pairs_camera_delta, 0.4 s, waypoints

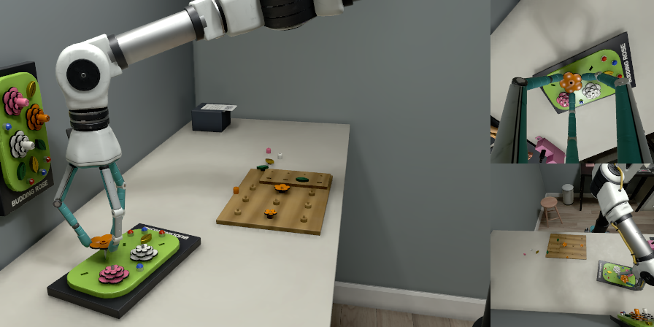R -244 131 835, 1 94 35, 98 -7 17, 43, tips 0 -28 199, 24 14 199, -24 14 199. Base. Camera 1260, -1 -94 -35

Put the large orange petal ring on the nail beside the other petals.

position x=+2 y=+8 z=+1 rotation rx=-0.1 ry=-0.7 rz=-0.3 grip=-15 thumb thumb_x=+0 thumb_y=+3 thumb_z=-1 index index_x=-3 index_y=-3 index_z=-1 middle middle_x=+3 middle_y=-3 middle_z=-1 | base forward=+0 left=+0 turn_left=+0.0
